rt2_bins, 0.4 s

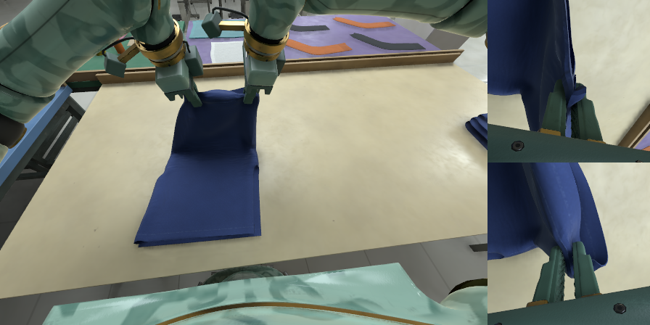R 540 -52 180, 30 14 -95, 96 -4 29, 11. L 541 71 178, 29 -13 -95, 96 4 29, 7. Base. Head -6 57. Camera 199 -7 419, 54 -5 -84, -10 -99 0

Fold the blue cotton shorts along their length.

0 128 128 128 128 128 128 250 128 128 128 128 128 128 246 110 128 128 128 128
